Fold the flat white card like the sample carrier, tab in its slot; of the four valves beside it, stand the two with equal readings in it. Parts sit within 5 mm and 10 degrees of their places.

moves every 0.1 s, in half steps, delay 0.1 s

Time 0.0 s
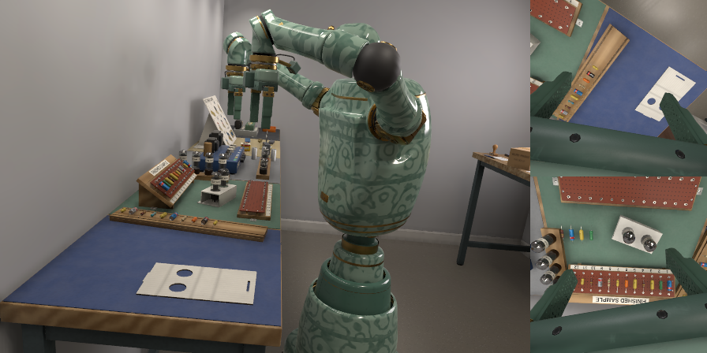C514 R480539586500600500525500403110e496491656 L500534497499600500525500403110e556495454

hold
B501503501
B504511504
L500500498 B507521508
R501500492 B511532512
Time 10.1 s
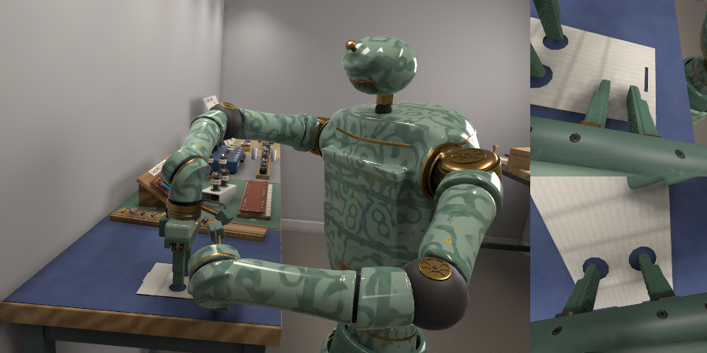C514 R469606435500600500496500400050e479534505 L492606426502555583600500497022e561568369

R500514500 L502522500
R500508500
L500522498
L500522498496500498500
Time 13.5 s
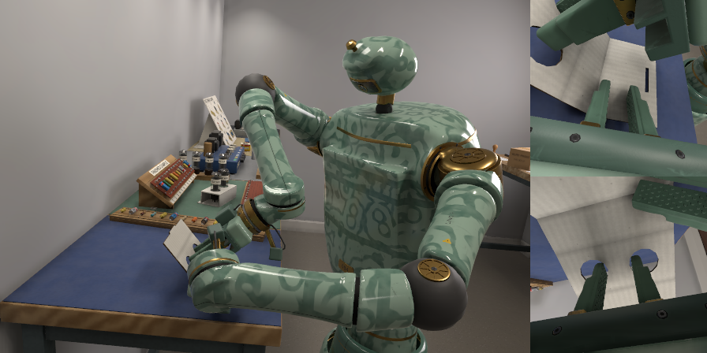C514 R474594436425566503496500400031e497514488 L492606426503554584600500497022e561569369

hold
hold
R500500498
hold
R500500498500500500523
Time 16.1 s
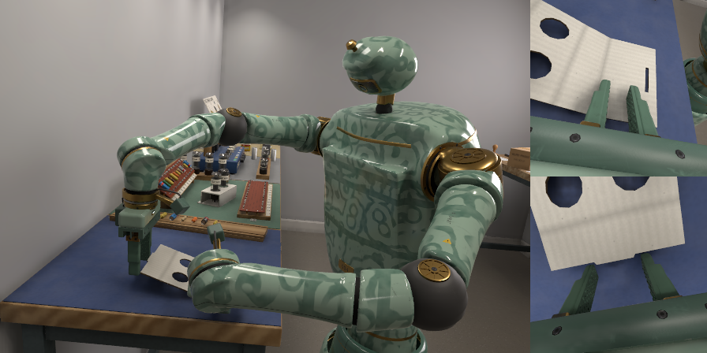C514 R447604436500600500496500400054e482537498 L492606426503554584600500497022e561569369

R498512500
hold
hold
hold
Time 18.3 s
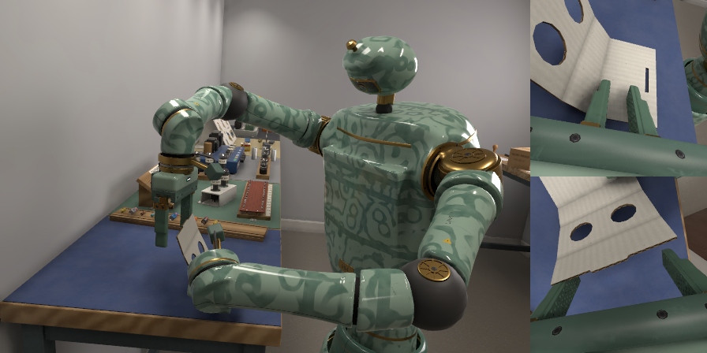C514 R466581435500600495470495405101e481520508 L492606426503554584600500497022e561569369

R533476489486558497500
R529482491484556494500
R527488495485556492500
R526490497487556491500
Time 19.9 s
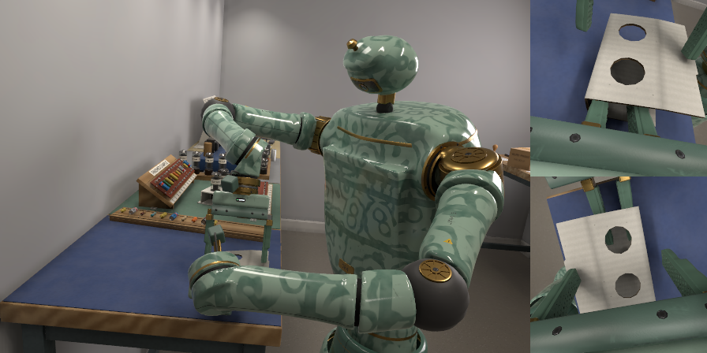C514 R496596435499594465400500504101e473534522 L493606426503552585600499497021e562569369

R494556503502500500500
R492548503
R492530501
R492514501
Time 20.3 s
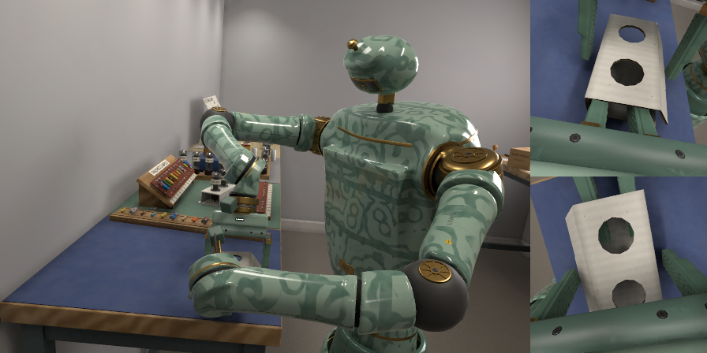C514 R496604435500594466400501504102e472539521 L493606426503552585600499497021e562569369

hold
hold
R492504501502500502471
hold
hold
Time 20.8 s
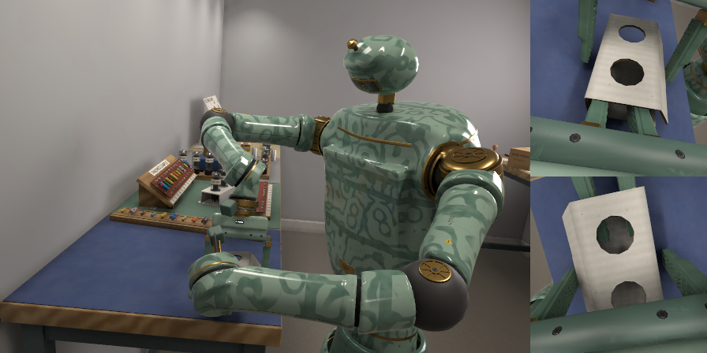C514 R495605435499594466400501504080e472539521 L493606426503552585600499497022e561569369

hold
hold
hold
L499510490
L498498478
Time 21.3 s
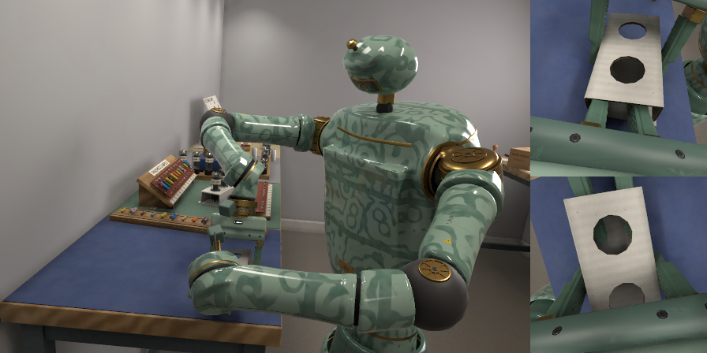C514 R495605436499594466400501504074e472539521 L492606426503553585600500497022e561568369

L496488459
L499478450
R500500500 L503462452
L504446464
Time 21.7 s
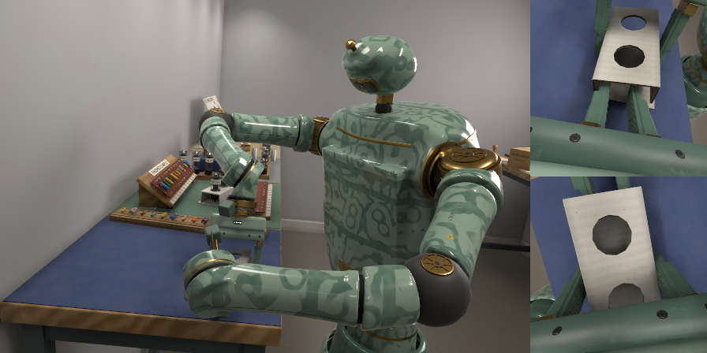C514 R495605436499594466400500504074e472539521 L492603417503555583600499497022e562564367

L506434482
L508432503
L509454533
L507484553
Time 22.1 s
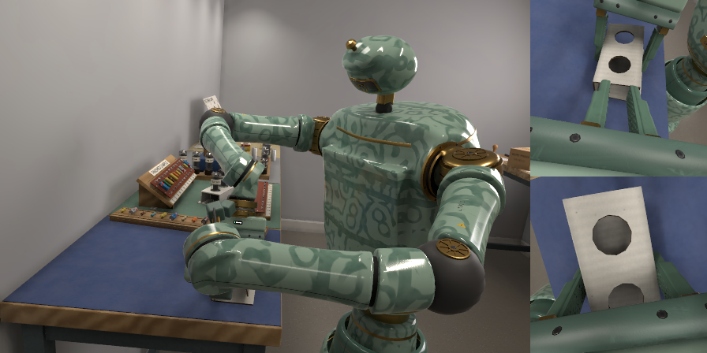C514 R495605435499594466400500504074e472539521 L493589415502556583600500497022e563559365

L505516547
L503532528
L503538512
L502532504
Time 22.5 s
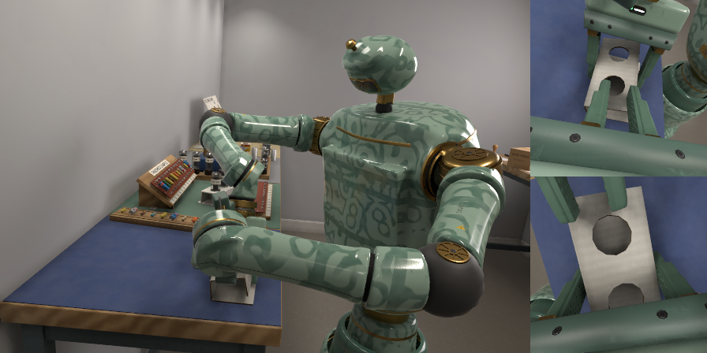C514 R494605435499594466400500504074e472539521 L494593423503556583600499497022e563562366

L500520502
L500508502
hold
hold
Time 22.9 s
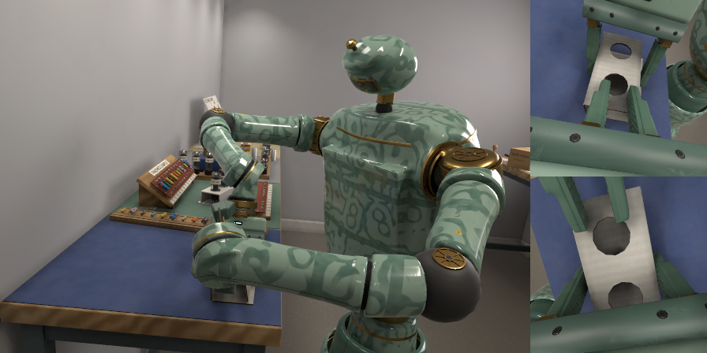C514 R494605435499594466400500504074e472539521 L494595423503555583600499497022e563563366

L502504500
hold
hold
R500498500500500500490
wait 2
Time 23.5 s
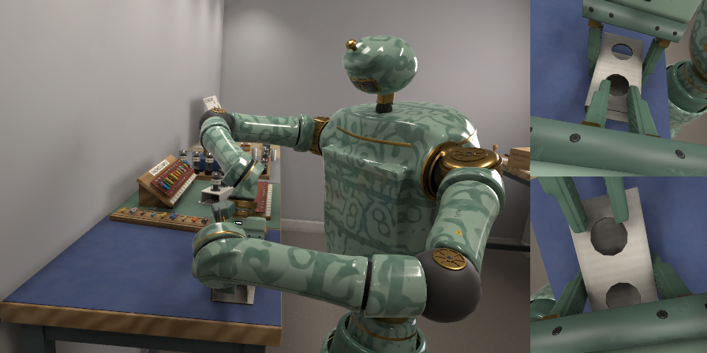C514 R494605435499594466400500504066e472539521 L494595423503555583600499497022e563563366

R500500500500500500495
L500502500
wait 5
R502498502
hold
hold
L502510500
L502516500
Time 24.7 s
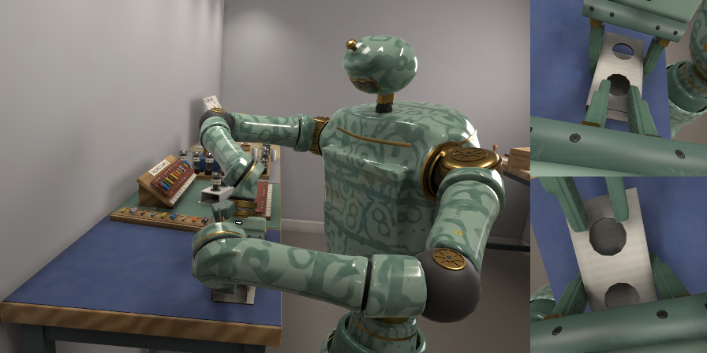C514 R495605436499594466400500504066e472539521 L494595423503555583600499497022e563563366

L502522500
R502498500 L500526500
hold
hold
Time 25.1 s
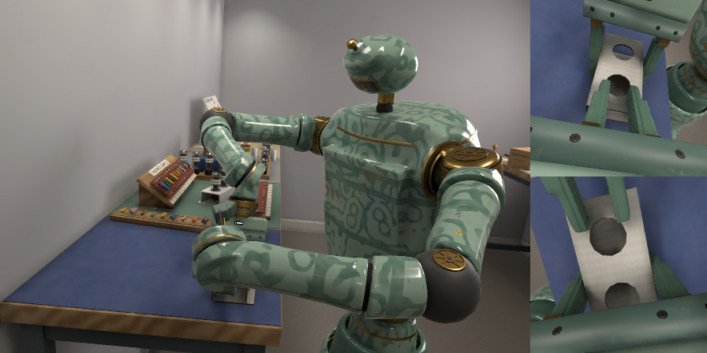C514 R495605436498594466400499504066e472538521 L494596423503554584600500497022e563564366

hold
R500498500498500498517
hold
R500496502500500496500
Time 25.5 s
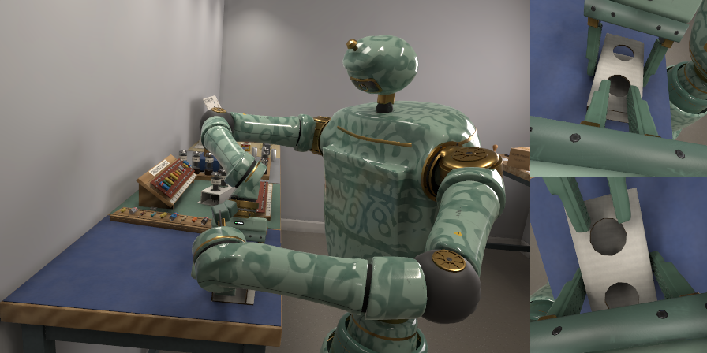C514 R495605436498594466400499504083e472539521 L494596423502554584600500497022e563564366

hold
hold
L500522498
R498488498 L500508498
R498464498 L502486498
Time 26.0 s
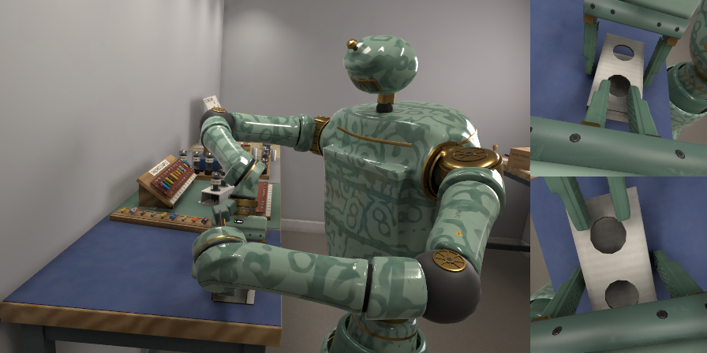C514 R495604436499594466400501504083e472538521 L494596423502554584600500497022e563564366

R500436500 L502452498494498497500
R499412506 L504412500494494499500
R496400516498502502500 L508394501492484497500
R489398529496506502500 L512392497491470493500
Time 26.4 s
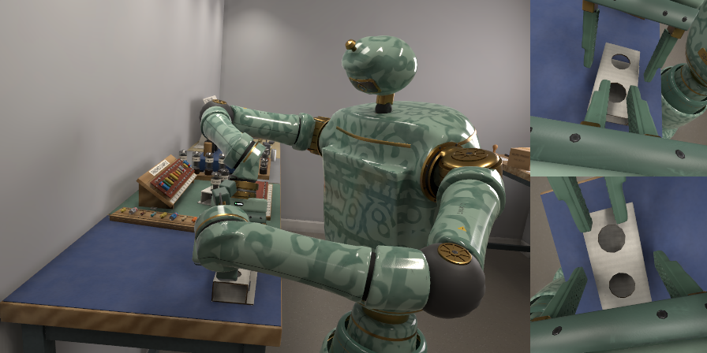C514 R494590436499594466400500504083e473528524 L494583423500557582600499501022e565557363

R484400539494508499500 L517396496487456491500
R483400545492508499500 L521404494483446488500
R480408554492510501500 L523422492479438486500
R473422570490512503500 L525444488480432484500
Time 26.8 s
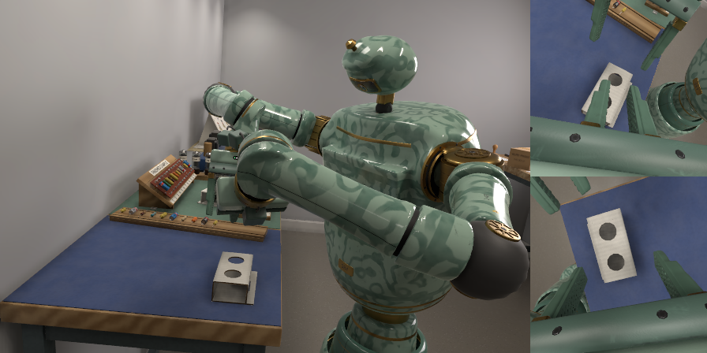C514 R491568445496592461400500510083e473519538 L497562422478566571594494535022e575546358

R468438581488514503500 L527462487480430484500
R465452587488516501500 L529474487479430486500
R467462585488516501500 L527478487479436486500
R470470575490514501500 L525482488483444486500
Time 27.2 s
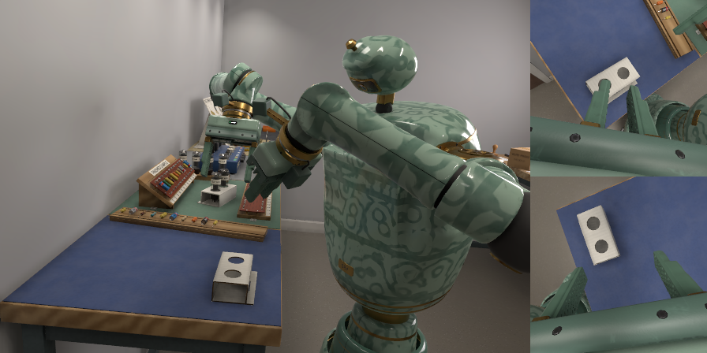C514 R484556462490588454402500520083e476519560 L503554419455579542564495577022e581536356

R476476558492510501500 L519486490487456491500
R482482542494508501500 L515490491489468493500
R489490527 L511494495492480495500
R495496512500502500500 L506496499
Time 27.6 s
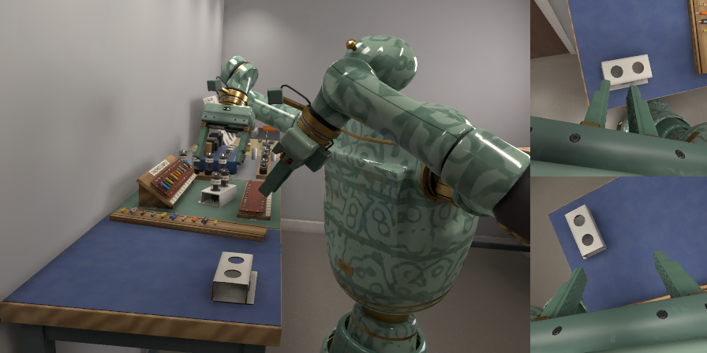C514 R479551473486585449404500527083e480521572 L507551417451584521539500592022e580530357

L502500498500498498500
hold
hold
hold
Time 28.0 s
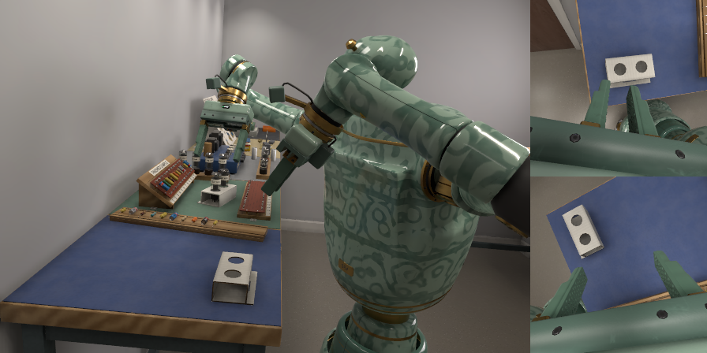C514 R479551474486585449404500527083e480521572 L507551416451585520537500593022e580529357

hold
B498495495
B496487488
B492477479
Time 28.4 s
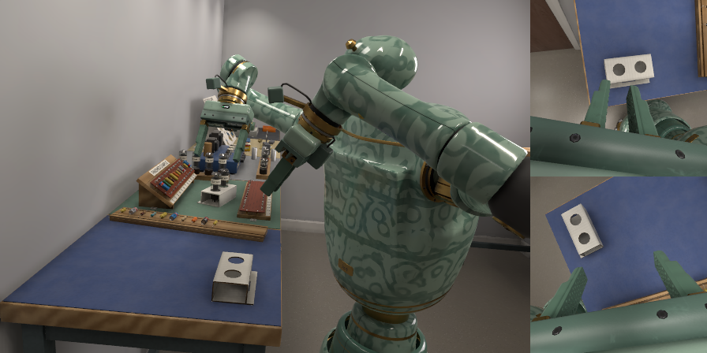C514 R479551477485585450404500529083e481521576 L506551419451585521538499592022e578529360

B489468471
B486461464
L502498504 B484456459
B482452456
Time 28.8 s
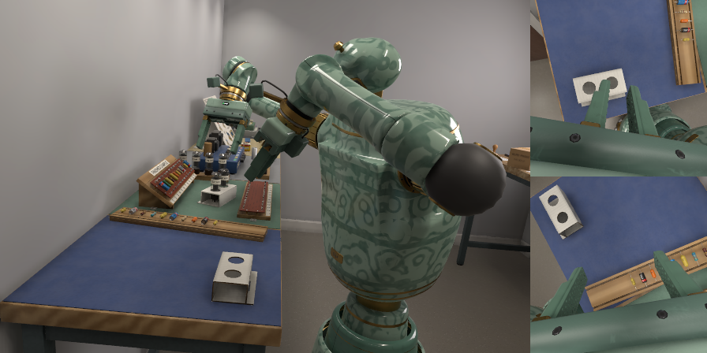C514 R475551506480585451408500539083e488521604 L497551446454585525547499588022e563529379

B482451455
B482452455
B484455457
B485459462
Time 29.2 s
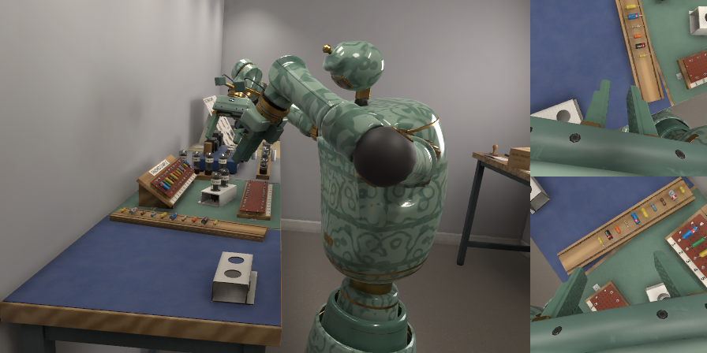C514 R476551544474585454414500550083e501521639 L489551482458585531559500581022e546529406

B488466468
B491473475
B494483484
R500500496 B497492493
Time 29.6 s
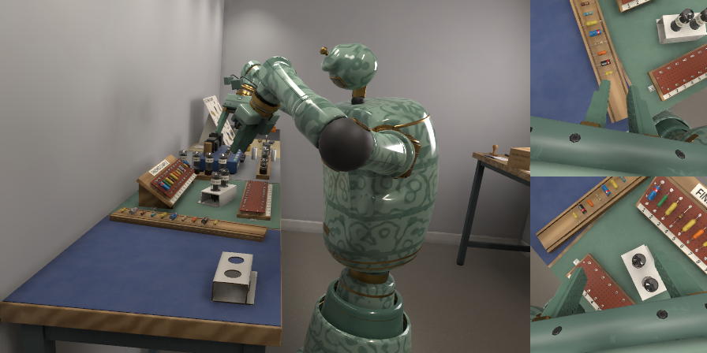C514 R479551566470585456418500557083e511521658 L487551503460585534565500576022e538529423

B500493494
B500485487
B500473477
B500461467
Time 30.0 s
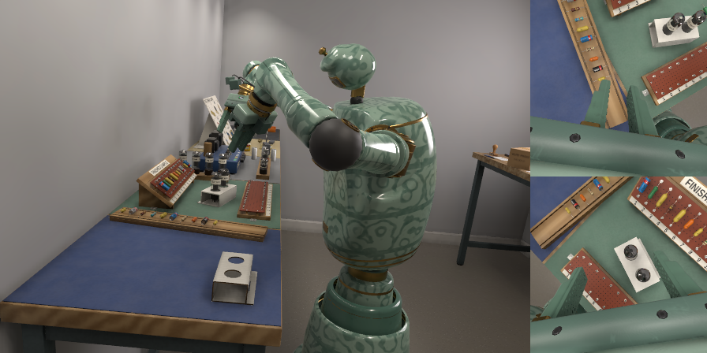C514 R479551576469585458420500560083e515521668 L485551512461585536567499574022e532529431

B499452459
B498447454
B499444452
B499443451
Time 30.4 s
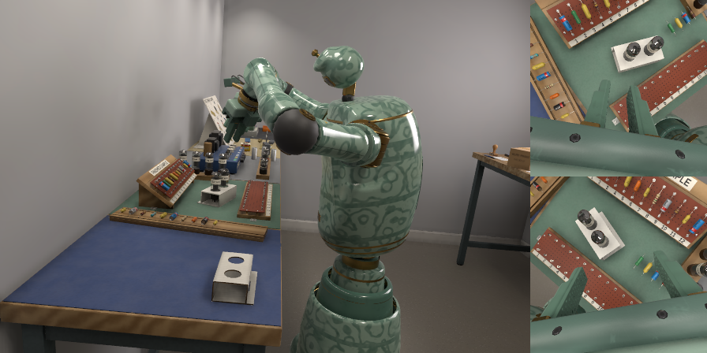C514 R483551619463585463430500571083e529521699 L479551555467585541578500563022e516529463

B499445453
B499451457
B499458464
B499468473
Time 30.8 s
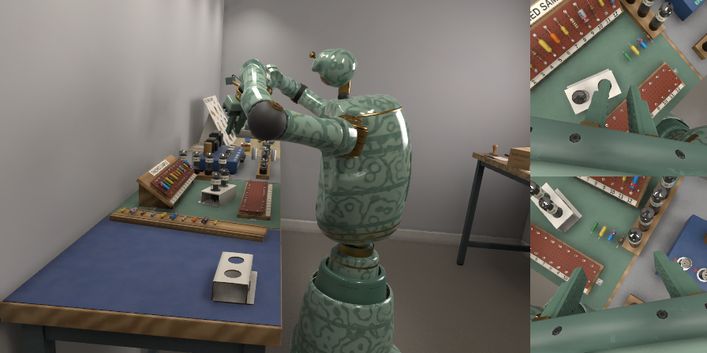C514 R489551650459585467438500578083e547521728 L479551587472585544584500554022e503529495

B500479483
B500491492
hold
hold
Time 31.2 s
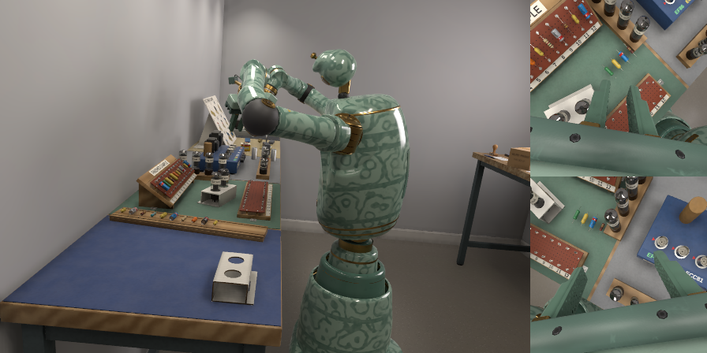C514 R492551658458585468440500580083e552521735 L479551596473585545586500551022e501529504

hold
hold
R476506496500502500464 L498506520500494500525
R449512487502506498500 L494514540500488500500
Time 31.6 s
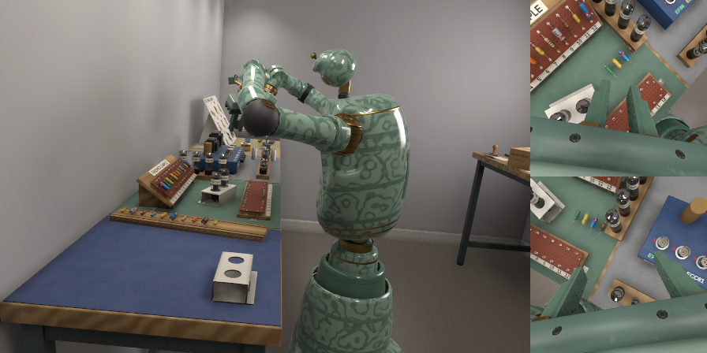C514 R490551658458585469441500581079e551521734 L479551597472585545585500553030e500529505

R422520480502510496500 L490524563500484500500
R404524478502512496500 L486528579500480502500
R396526475502512496500 L485532589500476502500
R394528475502512498500 L487534591500476502500
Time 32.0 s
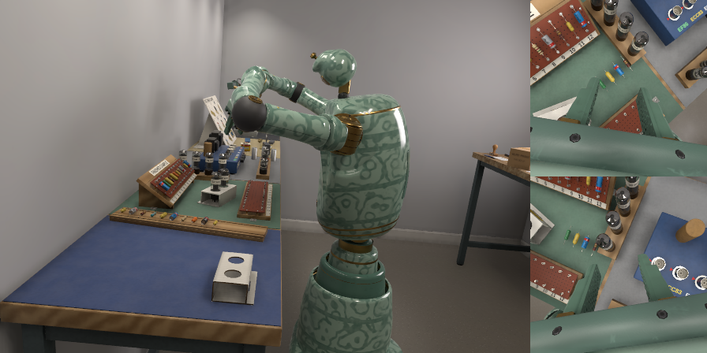C514 R471556653459587473447501585047e537520724 L476557612466585540577500564047e492528521

R394536475504512498500 L487540587500476500500
R400542478504512498500 L488546579500478502500
R414544479502510498500 L489546565500482502500
R429542483502510500500 L493542552502486502500
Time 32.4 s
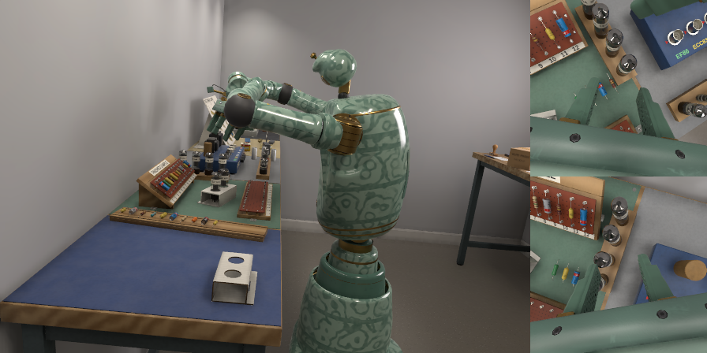C514 R450565648460589479454501589047e524524710 L473567629460585534566501575047e486529540

R449534487 L496534538502490500500
R465524490500504500500 L497524526502494500500
R482512496 L499510514
hold
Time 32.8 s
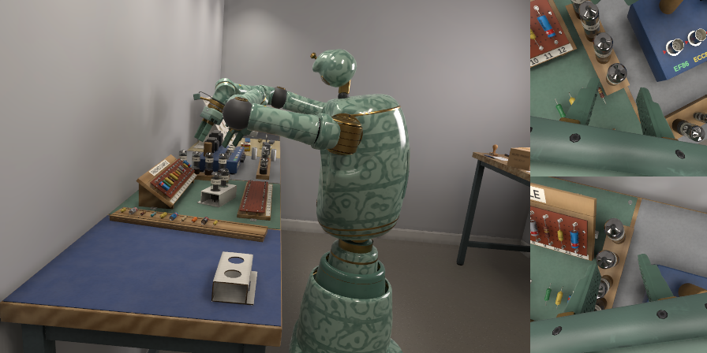C514 R442571646460589480457501590047e519527704 L473572635459585533562500579047e485532546

hold
hold
R500498500
hold
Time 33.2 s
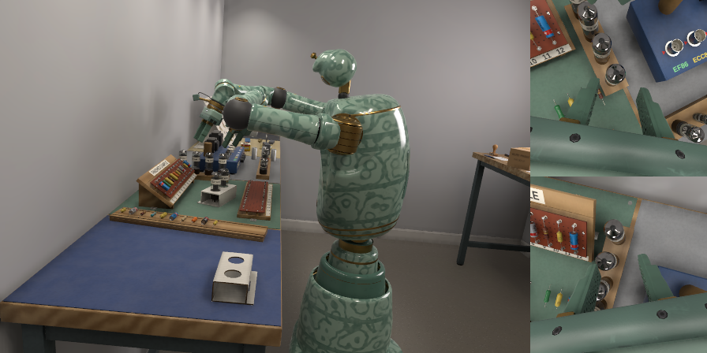C514 R442571646459589480457501591047e519527704 L473572635459585533562500579047e485532546

R490502495 L496504504
R473510485 L483514510
R458518478502500502500 L472522515498498500500
R450520473 L468528519
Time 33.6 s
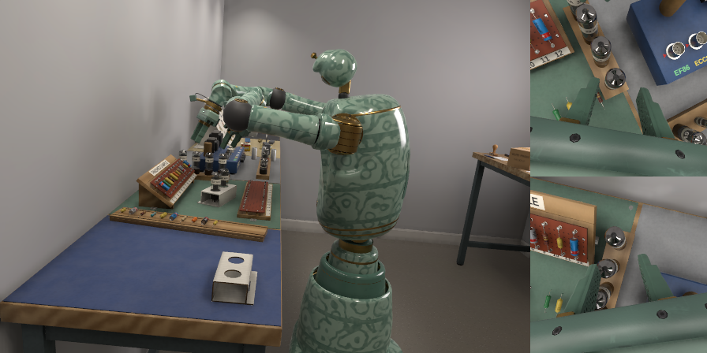C514 R437573643459589481457500590047e516528698 L469575637459585532561500579047e485534548

R452526475 L474534517
R460534480 L485540509
R473544485 L494544503502500502500
R489550493 L500544502
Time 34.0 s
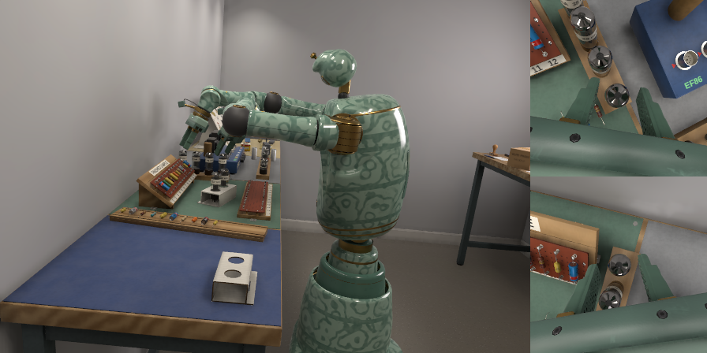C514 R428580639459589481457500590047e512533688 L465584640458585532561500579047e485539550

R498550498 L502538500
R502542502 L502530500
R502526500 L502520500
R502512500 L502508500
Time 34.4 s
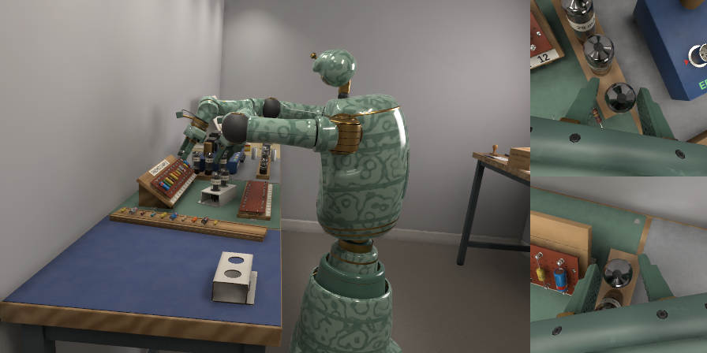C514 R428589639459589481458500591047e512539688 L465591640458585532561500579047e485544550

hold
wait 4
R502496498
hold
hold
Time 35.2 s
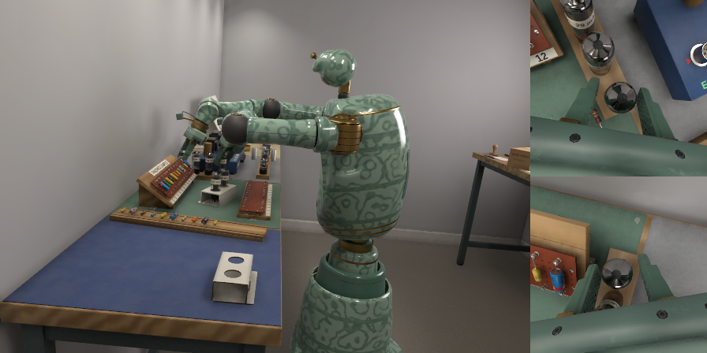C514 R428589639458589481458500591047e512539688 L465591640458585532561500579047e485544550

hold
R500498500500500500477 L502500498500500500477
hold
hold
hold
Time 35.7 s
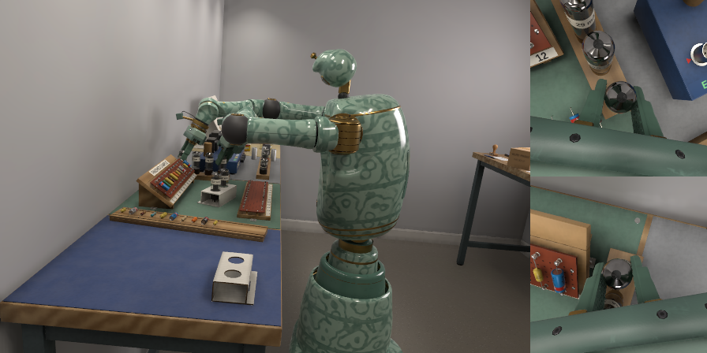C514 R428589639458589481458500591029e512539688 L465591640458585532561500579030e485544550

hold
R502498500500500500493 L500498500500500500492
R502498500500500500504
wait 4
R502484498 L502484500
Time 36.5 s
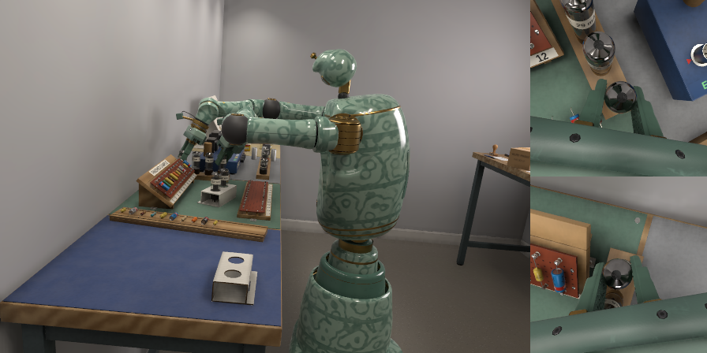C514 R428589639459589481458500591029e512539688 L465591640458585532561500579030e485544550

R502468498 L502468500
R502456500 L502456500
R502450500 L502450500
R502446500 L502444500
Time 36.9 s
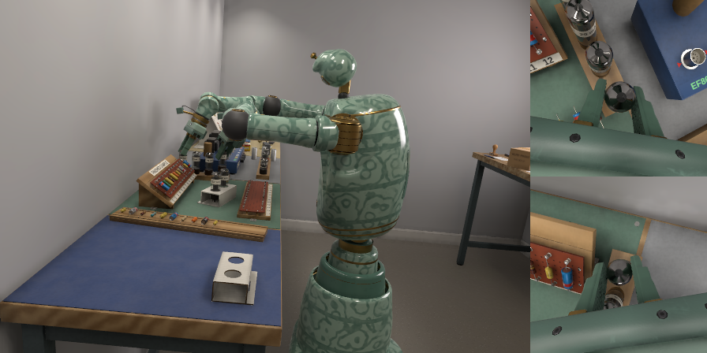C514 R428581639458589481458500591030e512534688 L465583640458585532561500579031e485539550

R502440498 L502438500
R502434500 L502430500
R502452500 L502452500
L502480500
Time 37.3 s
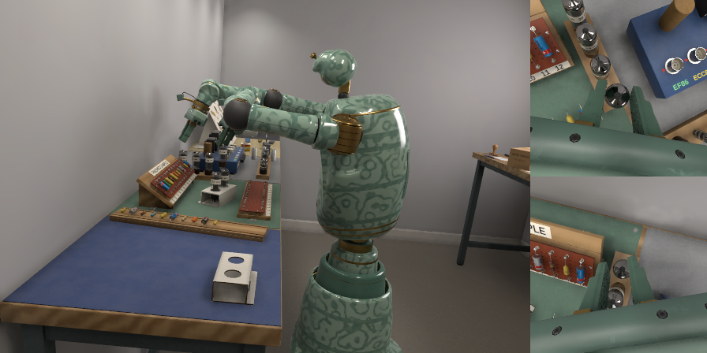C514 R428569639458589481457500591023e513528686 L465570640458585532561500579030e485531551

L500498500500500500504
R500500500500500500523
L503488492
L502470482
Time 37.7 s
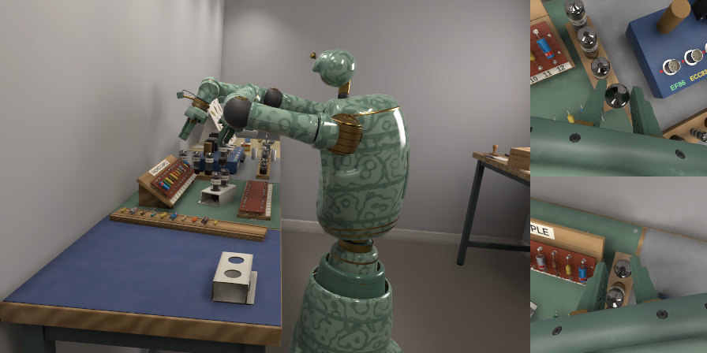C514 R428569639459589481457500590046e512528686 L465569639458585532561500579030e485531550

L501456472
R502500500 L499446466
R502512500 L502442460500502500500
R500528500 L505438452500504500500
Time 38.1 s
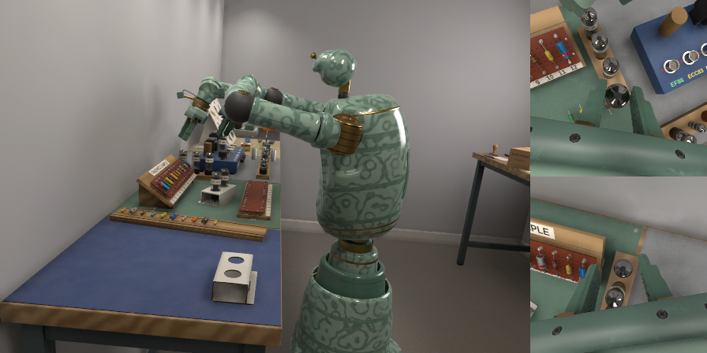C514 R428570639458589481457500591046e512528687 L465559632458585533562500579030e487525544

R500542500 L514446439500510500500
R500550500 L524462422500518498500
R502556500 L535480413500526498500
R500556500 L541494410500530500500
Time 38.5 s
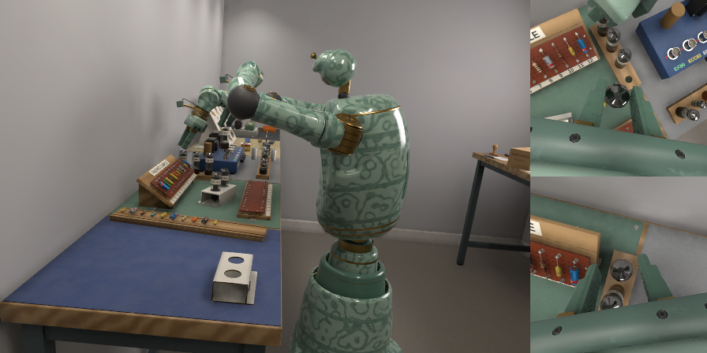C514 R428581639459589481457500591046e512534688 L470550617462584538571500571030e491523527

R500552500 L541500414500530500500
R502544500 L540502418498528498500
R502528500 L533502433498524498500
R502512500 L525502450500518498500
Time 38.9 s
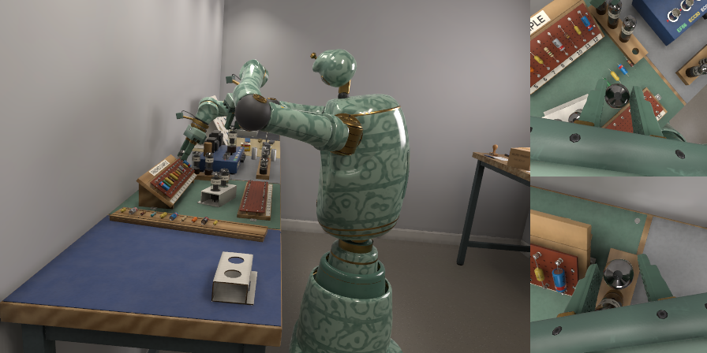C514 R428590639459589481458500591046e512539688 L477551600470585544583500555030e498528508

L515500469500512498500
L507500487
hold
hold
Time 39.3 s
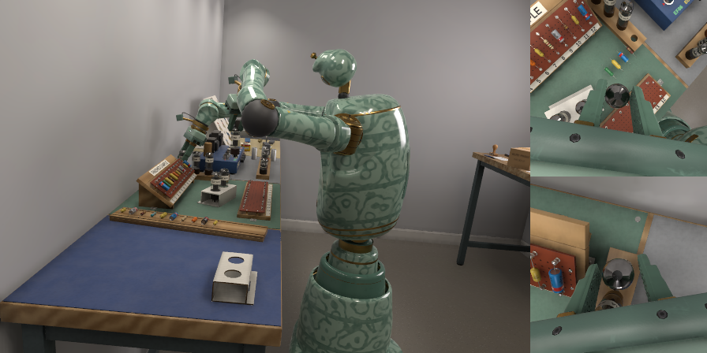C514 R428591639459589481458500591046e512539688 L479551596473585546586500551030e501530504

R502498500500500500478
hold
L502498500
hold
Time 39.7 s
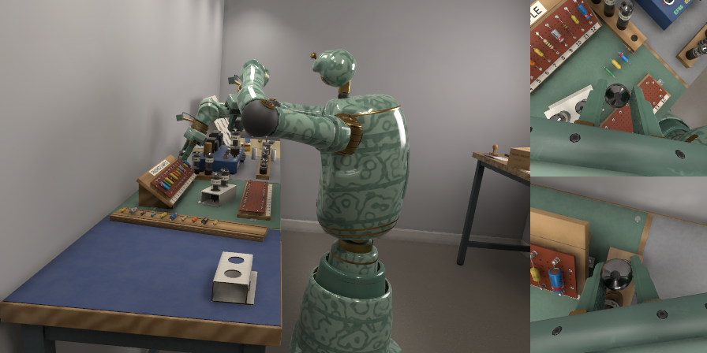C514 R428590639459589481458500591029e512539688 L479551596473585546586499551030e501530504

R500498500
R500498500500500500493
R500498500500500500504
R502498500
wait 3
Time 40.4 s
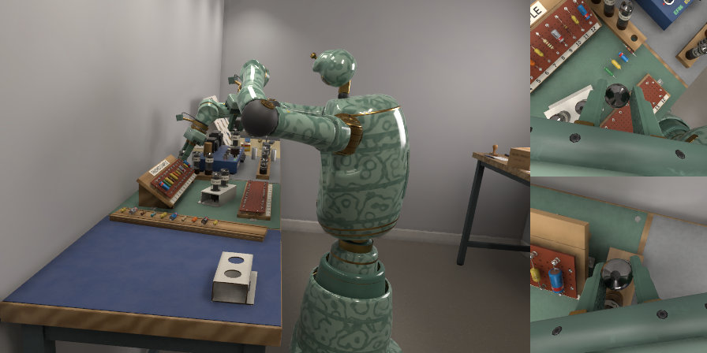C514 R428590639459589481458500591029e512539688 L479551596473585546586500551030e501529504

R500486500
R500472500
R502460500
R502456500
